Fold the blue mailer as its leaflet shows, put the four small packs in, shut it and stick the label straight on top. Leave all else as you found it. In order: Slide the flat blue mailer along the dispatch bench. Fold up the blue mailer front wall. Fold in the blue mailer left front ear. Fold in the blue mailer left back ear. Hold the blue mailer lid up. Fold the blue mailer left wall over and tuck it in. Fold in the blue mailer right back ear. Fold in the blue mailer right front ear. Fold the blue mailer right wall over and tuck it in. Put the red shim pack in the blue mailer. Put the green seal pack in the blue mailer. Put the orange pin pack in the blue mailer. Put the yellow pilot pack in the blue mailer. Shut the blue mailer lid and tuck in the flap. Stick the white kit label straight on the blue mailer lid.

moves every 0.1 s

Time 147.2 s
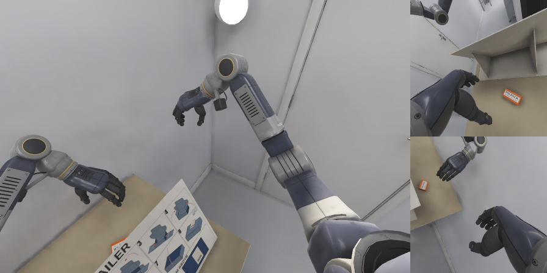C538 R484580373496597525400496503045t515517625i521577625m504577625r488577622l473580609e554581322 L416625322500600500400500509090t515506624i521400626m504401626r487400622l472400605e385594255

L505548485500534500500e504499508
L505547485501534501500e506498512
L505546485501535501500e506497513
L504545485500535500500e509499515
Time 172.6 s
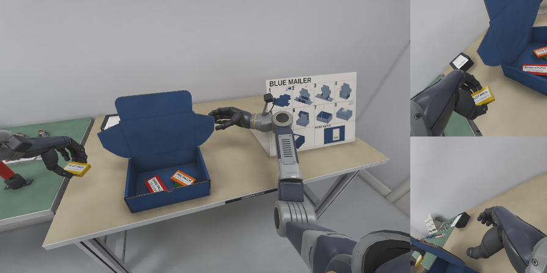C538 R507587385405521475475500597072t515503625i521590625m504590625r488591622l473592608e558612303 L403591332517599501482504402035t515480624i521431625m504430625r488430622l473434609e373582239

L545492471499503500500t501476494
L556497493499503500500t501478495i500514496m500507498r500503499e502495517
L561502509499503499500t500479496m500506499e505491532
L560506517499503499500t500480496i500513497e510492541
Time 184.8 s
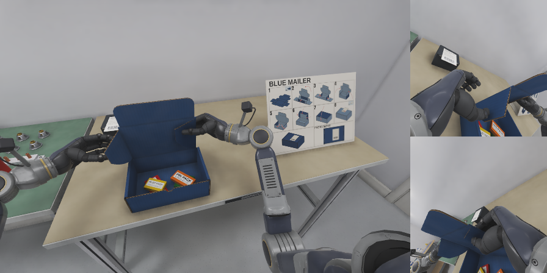C538 R481576359404510475475499597003t514528624i522545624m504547625r488553620l473552610e549624289 L426584344595521525526500403060t516491624i521416625m505416625r487416622l473414609e393613238

L525504501t499502500e507506501
L526505506e506505504
Rt498529489m501484489l499499500 L527506510e505503507
L525507514t499499500e505501511
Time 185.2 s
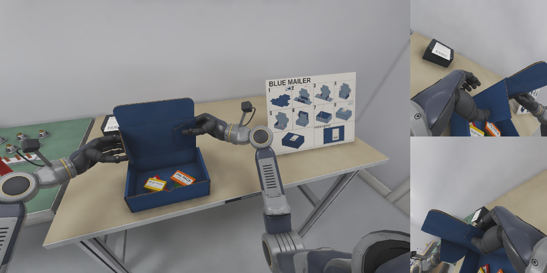C538 R481576359404510475475499597003t514528624i522545624m504547625r488553620l473552610e549624289 L436586345595521525525499403062t515493624i521416625m505416625r487416622l473414609e395615239

L521506518t499498500e504499514
L515505520t499497500e502496516
L510503520e500495516
L505502513t499496500e500497510
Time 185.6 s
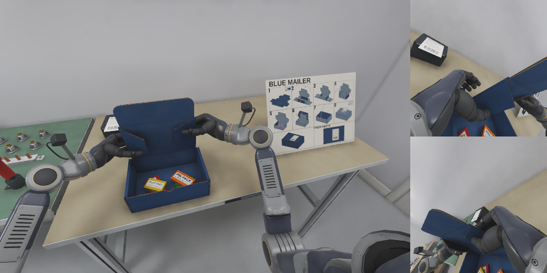C538 R481576359404510475475499597003t514528624i522545624m505547625r488553620l473552610e548624289 L444588354595521524525499403063t515493624i521416625m505416625r487416622l473414609e396613246

Lt499495500
hold
L498499498t500495500
L492494491t500495500
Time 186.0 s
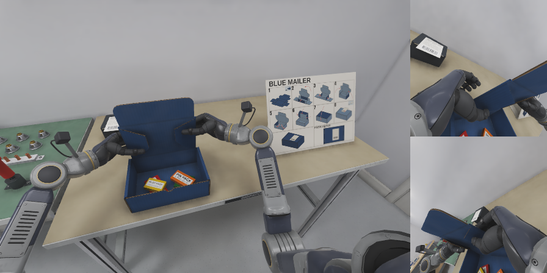C538 R480576359404510475475499597003t514528624i522545624m505547625r488553620l473552610e548624289 L444588355595521525525499403061t514492624i521416625m505416625r487416622l473414609e396613247

Rt499528489i497492496l499498499 L485490483t500495500
L479490480
L476491482
Ri501490495l499499500 L476488488501501498500t501498500
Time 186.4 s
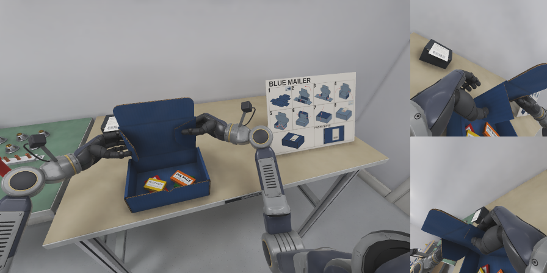C538 R481576359404510475475499597003t514528624i518545624m505547625r488553620l472552610e549624289 L436584347594521525526499403057t514488624i521416625m505416625r487416622l473414609e394614241

L478485493501501496500t501501500e493495497
L487490497t501503500e494495498
hold
Lt500502500
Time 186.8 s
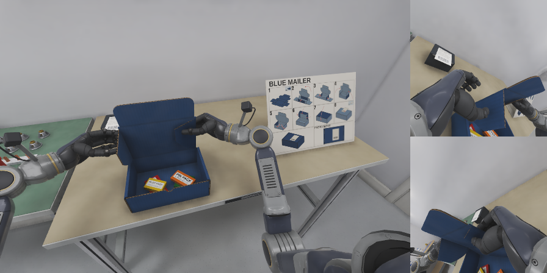C538 R481576359404510475475499597003t514528624i518545623m505547624r488553620l472552610e549624289 L430580346595518525525499403058t515489624i521416625m505416625r487416622l473414609e392612240

hold
L500500499
Ri501489495l498498500
L496490505498500503500t500498500i500501500r500504500l500504500
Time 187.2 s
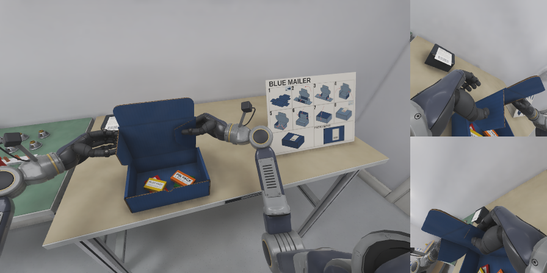C538 R480576359404510475475499597003t514528624i518545623m505547624r488553620l472552610e549624289 L430580345595518525525499403059t515490624i521416625m505416625r487416622l473414609e392612240

L490473516494500509500t500490499i500506500m500502500
Ri498494497m502483488l499498499 L487459525490501514500t500497500i500504500m499503500r500503500
L490451530487502517500t500492500i500505500r500502500e472420546
L499450531486502517500t500502500i500501500e485414547
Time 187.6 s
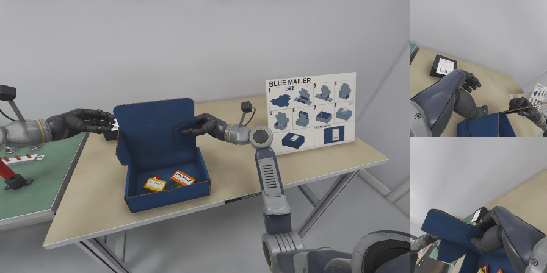C538 R481576359404510475475499597003t515528624i523545624m504547624r488553620l472551610e549624289 L425566355590538519524490403050t515484624i521420625m504418625r487419622l473418609e381588254

L515454530487502516500t500495500i500503500m500501500e503419547
L533465523489502515500t500503500i500499500m500502500
Rt499528490i498492497 L550483513493501512500
L559496505496501509500e519477524
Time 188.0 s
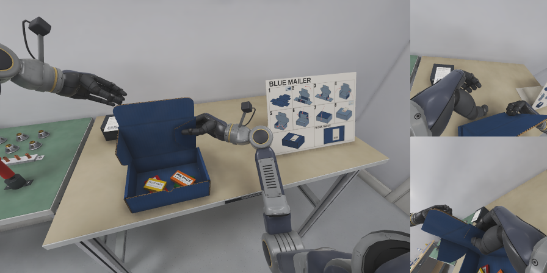C538 R480576359404510475475498597003t515528624i522545624m504547624r488553620l472551610e548624288 L437552365580559508524479405048t515484624i521421625m504420625r487420622l473418609e385560272

L561499503498501506500e519482521
L557497501499501504500e520485520
L548497497500501503500e517488516
L535498490
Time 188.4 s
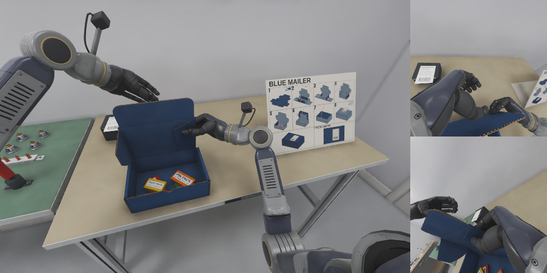C538 R480576359404510475475499597003t515527624i523544624m504547624r488553620l472551610e548624288 L460551365576565505524479405050t515485624i521421625m504420625r487420622l473418609e393553280

L521498481501500501500
Rl500498499 L510499476502500501500
L505500474
L504505475503500500500e487504487
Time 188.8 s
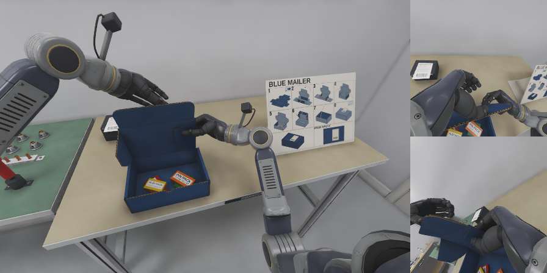C538 R480577359404510475474499597003t514526624i523543623m504546624r488553620l473551610e548625288 L468551356575566506525481405047t516483624i521421625m504420625r487420622l473418609e390554278

L504512478505500502500t499504500
L504519481506501503500
Rt501531489i497496498m502485489 L504524485507501504500t496507500
L503527491509501507500t495507500
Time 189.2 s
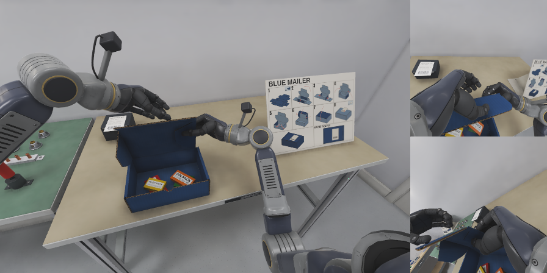C538 R480576359404510474474499597003t514526624i522543623m504546624r488553620l473552610e548625289 L470557348572568513525491404047t519483624i521421625m504420625r487420622l473418609e385558272

L502528496511500510500t493507501
Ri499494497l499499500e499501498 L501522498510500509500e495506493
L500512499506501505500t492505500
Lt493503500
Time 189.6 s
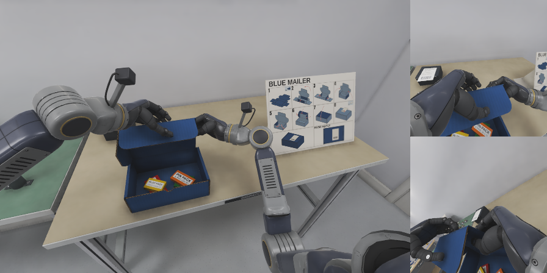C538 R480576359404510475474499597003t514526624i520544623m504546624r488553620l473552610e548625289 L470565347565573521525506403053t517488625i521421625m504420625r487420622l473418609e383560270

Lt493501499
Lt494499500
hold
L499502500t495498500
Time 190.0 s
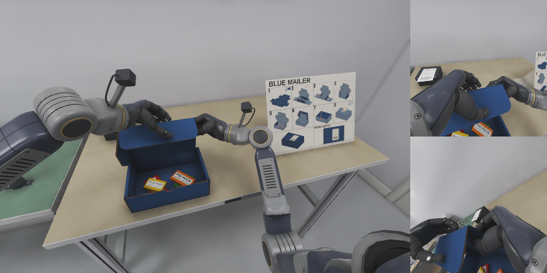C538 R480576359404510475475499597003t514527624i521544623m504546624r488553620l473552610e548625289 L470566347565573522525507403054t514489625i521421625m504420625r487420622l473418609e383561270

Lt496497499
hold
Rt501523493i499494497m501488492 Lt497497499
R498503500t500508498i500498499m500495497l499500500 Lt497497500
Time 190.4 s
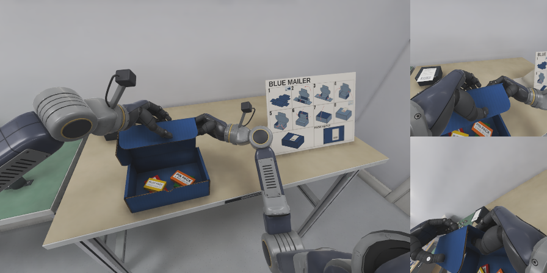C538 R480576359404510475475499597004t515527624i521544623m504546624r488553620l473552610e548624289 L470566347565573522525507403052t514487624i521421625m504420625r487420622l473418609e383561269

R498500500t500499500i500501500m500501500r500501500l500501500 Lt497497500
R498499499t500498500i500502500m500502500r500502500l500502500 Lt497497500
R500500499500500499500t500497500i500503500m501503500r500504500l500502500
R508503500503500498500t500496500i500504500m500504500r500505500l500505500
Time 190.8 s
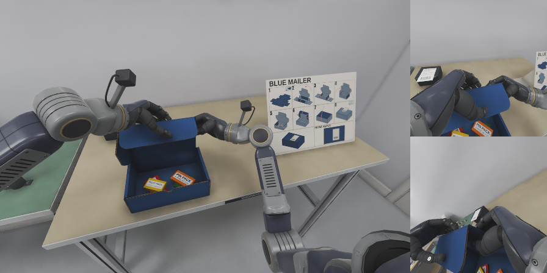C538 R480576359404511475475500597009t515523624i521546623m504549624r488555620l473554610e548624289 L470566347565573521525507403051t514486624i521421625m504420625r487420622l473418609e383560269

R516507502506500496500t500491500i500518502m500518502r500513501l499518500
R522509502503500496500t500484500i500530503m500527501r500517502l499523500 Lt498498499
R523508500498500496500t501485499i500524501m500522500l500516500
R526507502497500497500t501492500i500515500m500513500r500511501l501509499
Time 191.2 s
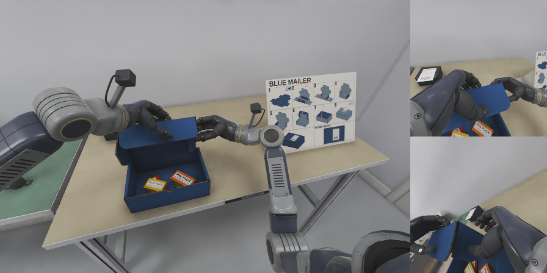C538 R490581360405518475474499597052t515507624i521574626m504574625r488572621l472575610e551624288 L470566347565573521524507403051t514486624i521421625m504420625r487420622l473418609e383560269

R528507507499500497500t500503500m500504500l500505499 Lt498498500m501501500
R527510519499500492500t500508501l500504499
R523513529498500485500t500510501
R510515533498499476500t500507500 Lr500501499
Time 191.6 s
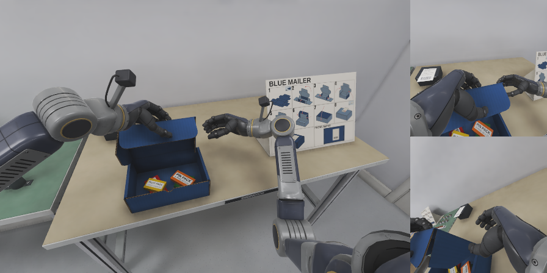C538 R501586370409532474475506597047t515514625i521577626m504577626r488577622l473579609e556620295 L470566347565573522525507403051t514486624i521420625m505420625r487420622l473418609e383560269

R495514531499497470500 Lt499497500
R487511524505492472500e506462536
R483510515511486477500
R483507506517481485500 Lm499500500r500500501
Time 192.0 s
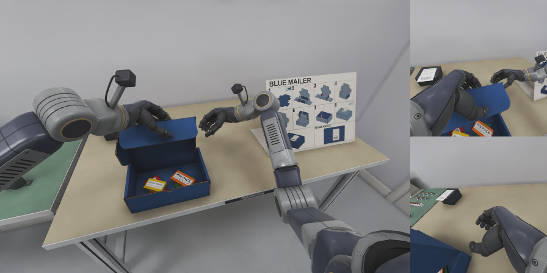C538 R497593379430564468466509593044t515517624i521577626m504577626r488577622l473579609e558604310 L470566347565573521525507403050t515486624i521420625m505420625r487420621l473418609e383560269

R484504500520477492500
R485503496520475496500 Lm499501500
R485502494520474499500 Lt499498500
R485501493520473501500
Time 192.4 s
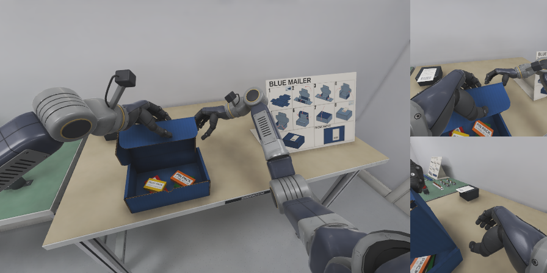C538 R490595378450580467430484569044t515517624i521577626m504577626r488577622l473579609e555599314 L470566347565573521525507403050t515485624i521420625m504420625r487420622l473418609e383560269

R485501492520473502500 Lr500501500
R484501491520473503500
R483502489519474503500
R480502487519474503500
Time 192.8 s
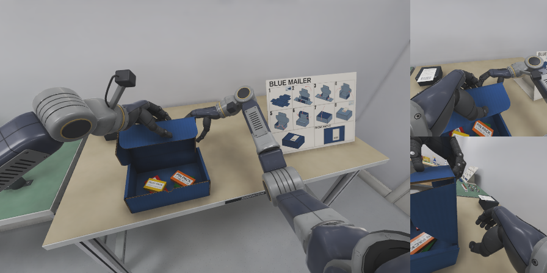C538 R483596374458587473410466528044t515517624i521577626m504577626r488577622l473579609e550595317 L470566347565573521524507403050t515486624i521420625m504420625r487420622l473418609e383560269

R476503485518475504500 Lr500501499
R474504484512482503500 Lm501501500
R473506483506490501500
R474506484503496501500
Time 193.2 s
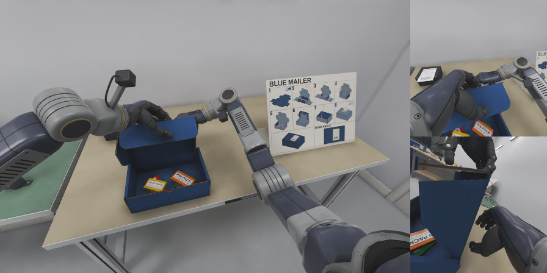C538 R472598367461590478408461501044t515517624i521577626m504577626r488577622l473579609e543594318 L470566347565573521524507403050t515486624i521420625m504420625r487420621l473418609e383560269

R476506485 L501502498502499501500m500502500
R477506485e494508496 L504511487509498504500
R478506485 L507522474516498508500r501501500
R478505485 L508529470517499509500
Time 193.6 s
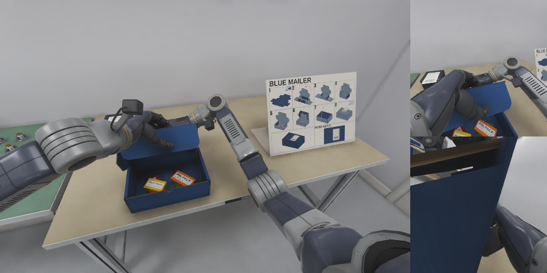C538 R461601361461589478408460501044t515517624i521577626m504577626r488577622l473579609e540598315 L472572340558574535525524406050t516486625i521420625m504422625r488421621l473418609e381563266

R479505487 L508531474515499507500r500500501
R487503492 L506532481512499505500t497498500m499500500e500531491
Rt501500500 L505529487510499504500
L504527489508499504500
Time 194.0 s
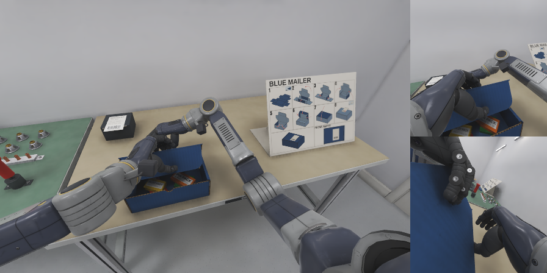C538 R457602359461589478408460501045t512517624i521577626m504577626r488577622l473579609e538599315 L474584333551571548523543413052t515487625i521420625m504421625r488419622l473418609e381576262

Rt503500501 L503527492507500503500
Rt504500501 L503524491508500503500
Rt505500501 L503521490509499504500t500494499i500501500r500501500l500506500e505528487
L503514493t501489499i500504500m500503500l500501500
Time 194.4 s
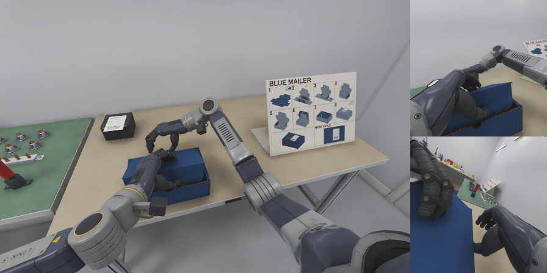C538 R457602359461589478408460501045t514516625i521577626m504577626r488577622l473579609e538599314 L475592329547567557521554419053t514489625i521421625m504420625r488417622l473419609e383589257

Rt505501500 Lt502484498i500507500m501504499
Lt502489499i500504500l500501500
Lt501493499i499500500m500503499r499501500
Li500498500
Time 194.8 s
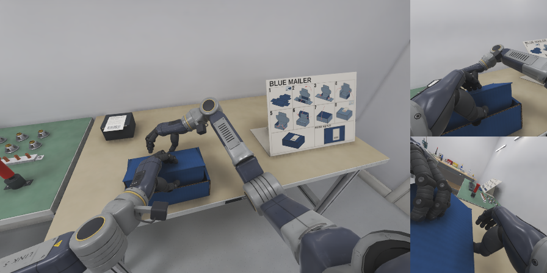C538 R457602359461589478408460501045t514517625i521577626m504577626r488577622l473579609e538599314 L475593329547567557521555419047t515485624i521426625m504420625r488417622l473418609e383590256

L500500498t500498500i500499500m500501500r500501500l500501500
L499499497497499499500t500499500i501501500m501500500r501500500l500499500
L499499496495499499500t500501500i501500500m500498500r500499500l500498500
L501499495494499499500t500501500i500498500m500497500r500497500l500499500
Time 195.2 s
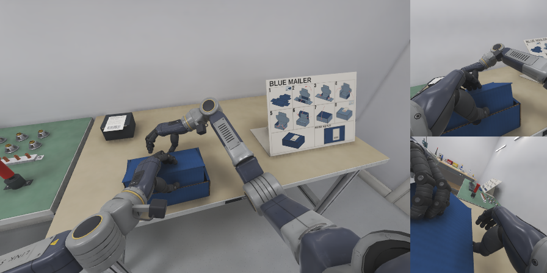C538 R457602359461589478408460501044t516517625i521577626m504577626r488577622l473579609e538599314 L475592327547570554522550416053t516489624i522425625m504418625r488414622l473416609e383589257

Rt503500499 L501500495493498500500t499501500i500496500m500496500r500497500l500496500
L502501495494499500500t499505500i500489500m500493500r500493500l500494500
Rt501499499 L502504495495499501500t499512500i500483500m500485499r499489499l500491499
Rt500499500 L502506496496498502500t500511500m499485499r499488499l500493498
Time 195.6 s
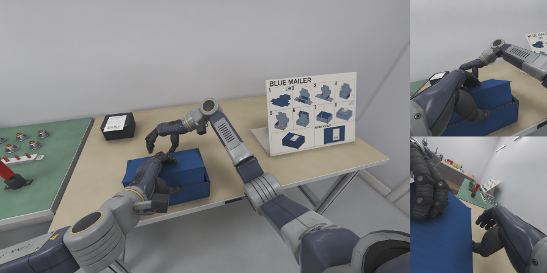C538 R457602359461589478408460501044t517518624i521577626m504577626r488577622l473579609e538599314 L475593325546574550523544413067t515494624i522414625m505410625r489406622l474408608e383586260

L502509497496498503500m499487499r498489499l500496498e505495510
Rt499499501 L502511496496498504500m500499500r498493500l498497499
L503512496496498503500m500505501
L503512497496498503500m500507501r499500500l497500500
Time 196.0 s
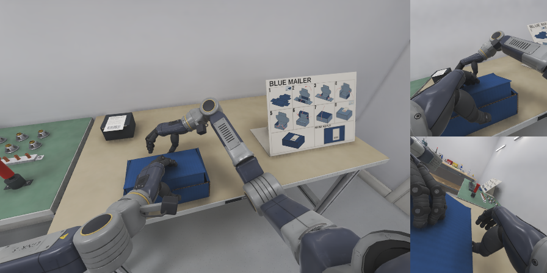C538 R457602359461589478408460501045t516517625i521577626m504577626r488577622l473579609e538599314 L476598324540579547524541412083t515501624i522406625m504400625r487394621l473402606e386585264

Rt499500500 L502512497496498503500m500507501r499502501l497500500
L502511497496498503500m500507500r500504501l499501501
Rt499500500 L502508498497499503500m500507500r501505501
L502505498m499507500l501500500
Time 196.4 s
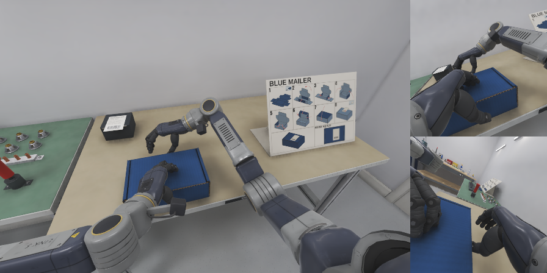C538 R457602359461589478408460501045t516517624i521577626m504577626r488577622l473579609e538599314 L476602323535583544524538411081t515501624i522406625m504405625r487398622l472404607e388586267

L501503499r501504500
hold
Lr500503500
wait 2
R504480508 L500481495m499505501r499503501e500487507
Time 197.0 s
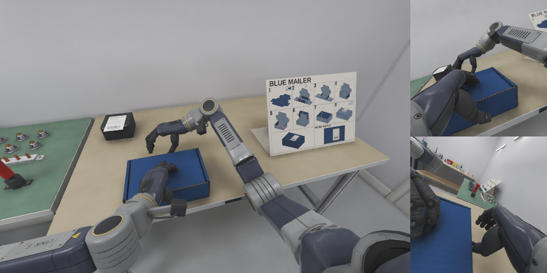C538 R457601359461589478408460501045t515517625i521577626m504577626r488577622l473579609e538599314 L476602323535583544524538410080t515501624i521406625m504407625r488400621l473404607e388586267

R509461515 L496461494498502502500e496474509
R518458512 L483461504495511508500m500499500
R525466506 L469471515492519514500m501496499r500502500
R519480502 L459481522491523515500r500503500
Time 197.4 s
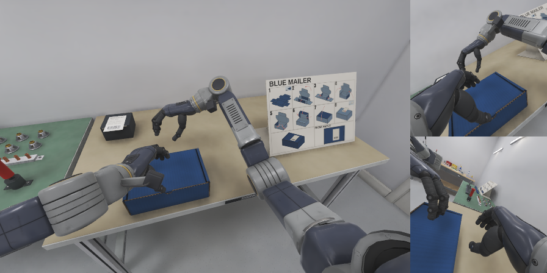C538 R465585364461589478408460501045t515517625i521577626m504577626r488577622l473579609e539589319 L466587326529591530500531405080t515501624i521406625m504407625r487403622l473404607e380571263

L454491525491523515500m500498500e478464465
R501499499 L452497527492522515500e487471477
L453500527492522515500e496484494
Re500499501 L458500524492523515500e503492507
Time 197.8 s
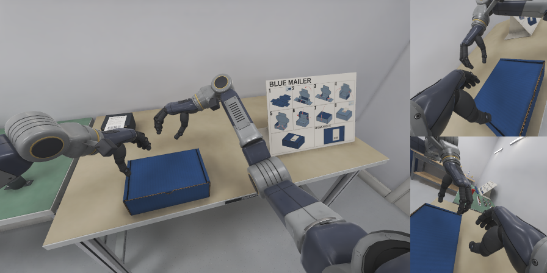C538 R466585364461589478408460501045t515517625i521577626m504577626r488577622l473579609e540589320 L448587336516598511467516407080t515501624i521406625m504406625r487405622l473404607e375559254

L465498520492523515500
L474497515494519513500
L488498506497510507500
hold
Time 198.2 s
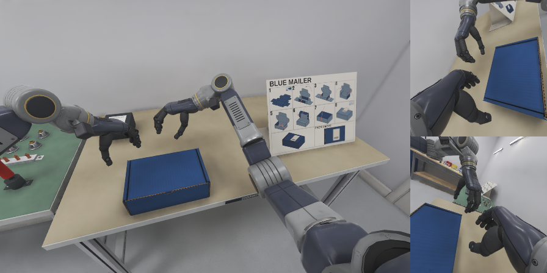C538 R466585364461589478408460501045t515517625i521577626m504577626r488577622l473579609e540589320 L436586342501600500442500418080t515501624i521406625m504406625r487405622l473404607e377556259

L500499499
hold
hold
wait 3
L502500499
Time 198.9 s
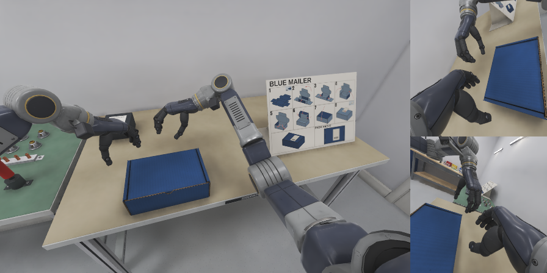C538 R466585364461589478408460501045t515517625i521577626m504577626r488577622l473579609e540589320 L436586342500600500443500418080t515501624i521406625m504406625r487405622l473404607e378556259

hold
hold
hold
B498502497
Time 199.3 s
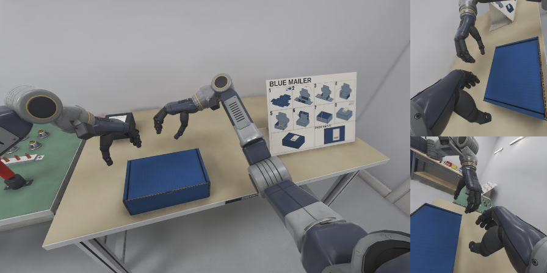C538 R466585364461589478408460501045t515517625i521577626m504577626r488577622l473579609e540589320 L436586342500600500443500418080t515501624i521406625m504406625r487405622l473404607e378556260

B492508484
B484518466
R500498496 B478526452
B475529448
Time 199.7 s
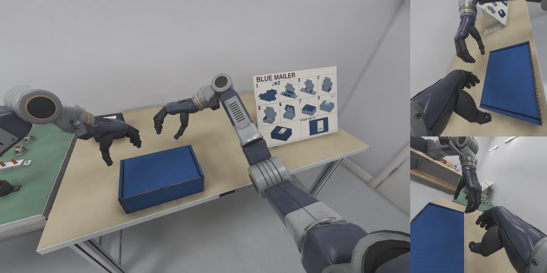C539 R466585363461589478408460501045t515517625i521577626m504577626r488577622l473579609e540589319 L436586341500600500443500418080t515501624i521406625m504406625r487405622l473404607e377556258

L498499497 B477526453
B484518467
B494508485
hold
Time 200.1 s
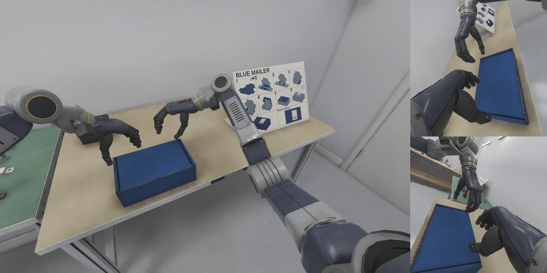C538 R466584365461590479408460501045t515517625i521577626m504577626r488577622l473579609e541589322 L436586343501600500443501418080t515501624i521406625m504406625r487405622l473404607e378556262

hold
hold
hold
hold
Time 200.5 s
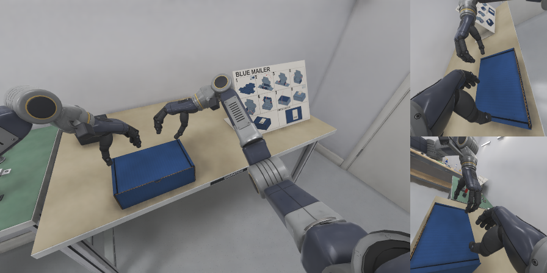C538 R466585364461589478408460501045t515517625i521577626m504577626r488577622l473579609e540589320 L436586342500600500443500418080t515501624i521406625m504406625r487405622l473404607e377556259

hold
hold
hold
hold
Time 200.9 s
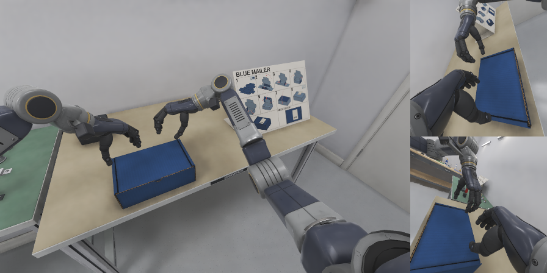C538 R466585364461589478408460501045t515517625i521577626m504577626r488577622l473579609e540589320 L436586342500600500443500418080t515501624i521406625m504406625r487405622l473404607e378556259

L489500505510508505500t500495500i500506500m500504500r500503500l500503501
L477501511519515511500t500487500i500513500m500512500r500511500l500511502
L472502514523518513500i500513500m500512500
L471502515525519513500t500488500i500513500m500512500r500511499l500512501e493526481
